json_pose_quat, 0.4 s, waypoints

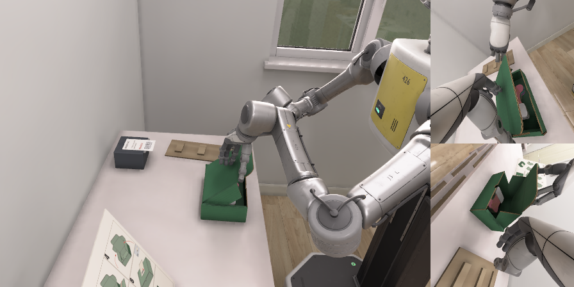R 567 -195 918, 57 -37 -73, 43 90 -11, 22, tips 15 32 134, 25 70 135, 7 69 135, -11 44 71. L 566 49 965, 7 22 -97, -32 93 18, 104, tips 9 10 133, 24 -112 135, 6 -112 135, -12 -113 132. Base. Camera 658 918 1598, -2 -85 -53, -100 -1 6
{"right": {"position": [0.567, -0.195, 0.918], "rotation": [0.341, 0.188, 0.912, -0.130], "gripper": 0.022, "thumb": [0.015, 0.032, 0.134], "index": [0.025, 0.070, 0.135], "middle": [0.007, 0.069, 0.135], "ring": [-0.011, 0.044, 0.071]}, "left": {"position": [0.566, 0.049, 0.965], "rotation": [0.055, -0.157, 0.981, 0.103], "gripper": 0.104, "thumb": [0.009, 0.010, 0.133], "index": [0.024, -0.112, 0.135], "middle": [0.006, -0.112, 0.135], "ring": [-0.012, -0.113, 0.132]}, "base": [0.000, 0.000, 0.000]}

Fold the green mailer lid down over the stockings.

{"right": {"position": [0.605, -0.193, 0.917], "rotation": [0.198, 0.247, 0.936, -0.154], "thumb": [0.016, 0.032, 0.134], "index": [0.025, 0.069, 0.135]}, "left": {"position": [0.536, 0.043, 0.932], "rotation": [0.027, -0.296, 0.947, 0.121], "index": [0.026, -0.113, 0.135], "middle": [0.006, -0.113, 0.135], "ring": [-0.011, -0.113, 0.132]}}
